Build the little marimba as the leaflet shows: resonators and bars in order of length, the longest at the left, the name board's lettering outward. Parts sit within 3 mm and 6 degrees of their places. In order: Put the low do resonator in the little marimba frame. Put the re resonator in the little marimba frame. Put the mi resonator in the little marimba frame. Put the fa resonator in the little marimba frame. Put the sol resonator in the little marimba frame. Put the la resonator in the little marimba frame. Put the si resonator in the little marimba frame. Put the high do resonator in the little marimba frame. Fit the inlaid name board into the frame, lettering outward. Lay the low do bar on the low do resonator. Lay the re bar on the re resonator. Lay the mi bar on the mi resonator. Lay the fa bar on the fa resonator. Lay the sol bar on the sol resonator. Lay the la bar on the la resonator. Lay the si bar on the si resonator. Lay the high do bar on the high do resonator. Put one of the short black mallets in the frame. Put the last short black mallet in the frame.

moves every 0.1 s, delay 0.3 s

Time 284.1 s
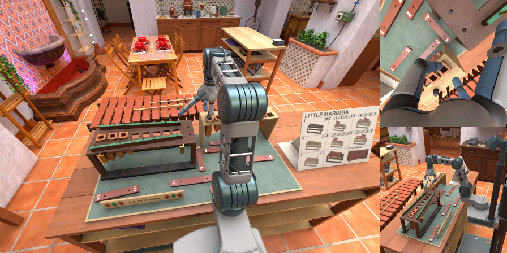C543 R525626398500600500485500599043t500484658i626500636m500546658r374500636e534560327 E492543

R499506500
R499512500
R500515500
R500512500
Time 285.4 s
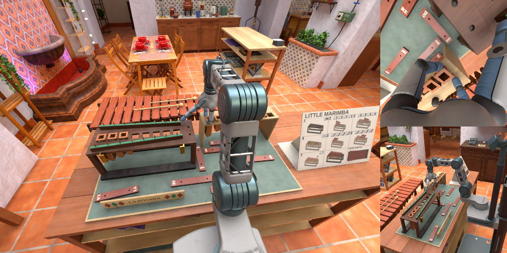C543 R525633398500600500486500599036t500487658i626500636m500542658r374500636e534560327 E492543

Rt500505498m500492498
Rt500506498m500490497
Rt500506497m500489496
Rt500506496m500487496
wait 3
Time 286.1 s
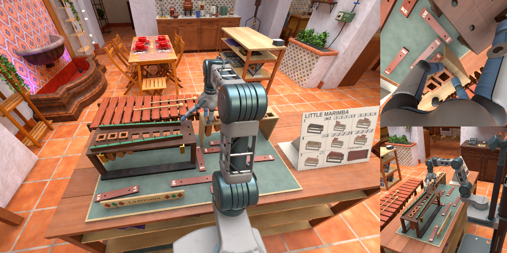C543 R525633398500600500486500599034t500488658i626500636m500540657r374500636e534560327 E492543

R500487500
R500473500
R500462499
R500458500
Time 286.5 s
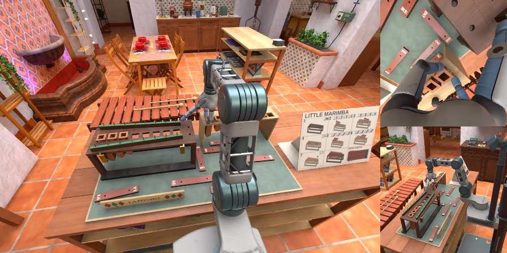C543 R526633398500600500486500599033t500488657i626500636m500540657r374500636e534560327 E492543

R500457500
R500457500
R500458500
R499460499
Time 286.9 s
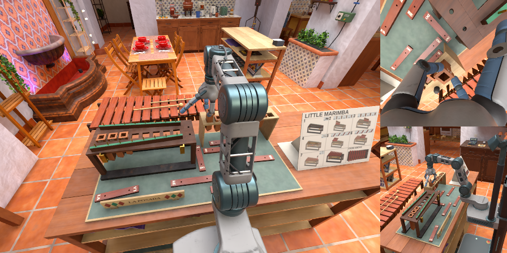C543 R525616398500600500486500599033t500488657i626500636m500540657r374500636e534560327 E492543

R493468493
R485477485
R475487476
R468495470
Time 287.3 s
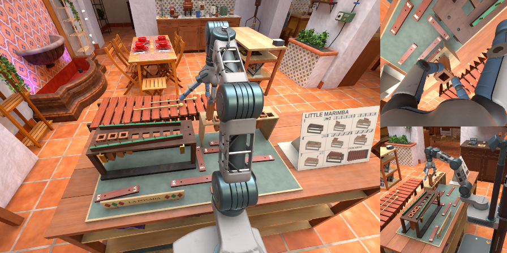C543 R525599397500600500486500599033t500488657i626500636m500540657r374500636e533562331 E492543

R462499469
R458500470
R453500476
R450500481
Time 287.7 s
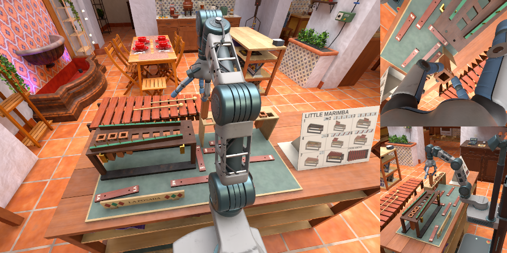C543 R514594387500600500486500599033t500488657i626500636m500540657r374500636e528558321 E492543

R449501487
R448501490
R447500492
R447500493
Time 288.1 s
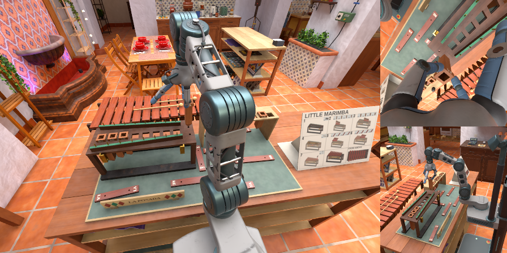C543 R494594377500600500486500599033t500488657i626500636m500540657r374500636e519558317 E492543

R447501493
R448501492
R448500491501500502500
R449500489502500503500
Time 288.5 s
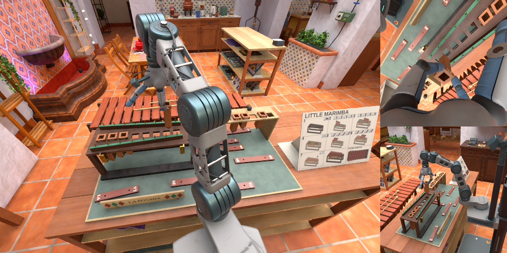C543 R471595374501600500486500599033t500488657i626500636m500540657r374500636e506561320 E492543

R454501489503500503500
R460502490503499503500
R472507495501499501500
R483512499
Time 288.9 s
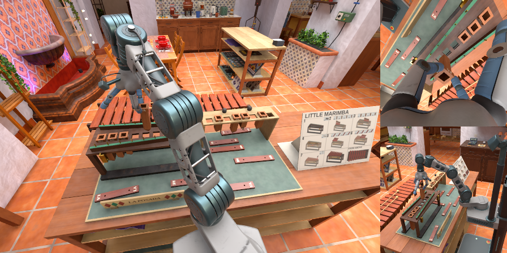C543 R452595370499600501486499599033t500488657i626500636m500540657r374500636e494565322 E492543

R492510502
R498503501500500500500
hold
hold
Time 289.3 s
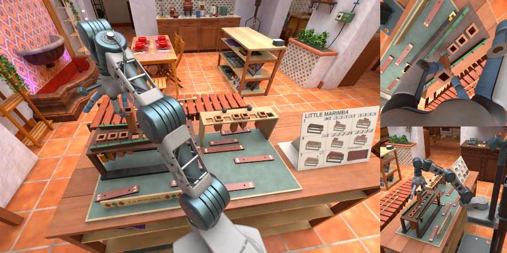C543 R439598367497600503485497599033t500488657i626500636m500540657r374500636e486569322 E492543

hold
hold
R500510501498500499500
R500520502497500498500
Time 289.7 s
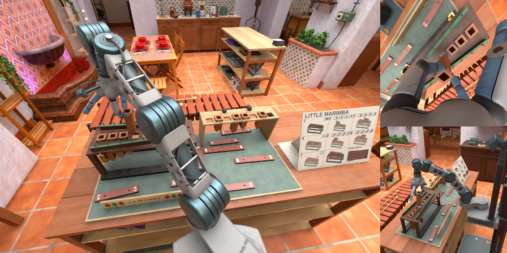C543 R438599368497600503485497599033t500488657i626500636m500540657r374500636e485569322 E492543

R500525503498500498500
R499527501
R499534500
R500540500
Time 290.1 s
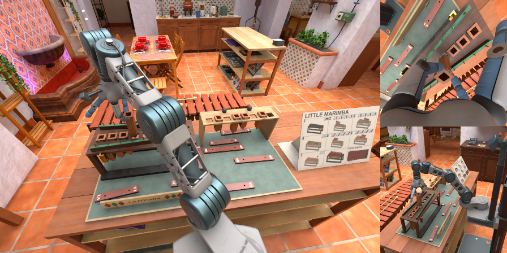C543 R438606368500600500485500599033t500488657i626500636m500540657r374500636e486568322 E492543

R500542500
R499539500
R499531500
R500520500
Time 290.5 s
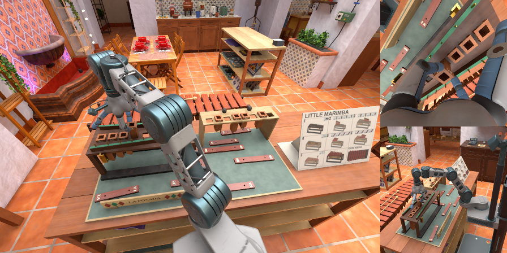C543 R438622368500600500485500599033t500488657i626500636m500540657r374500636e490565320 E492543

R501509500
hold
R500500500
hold
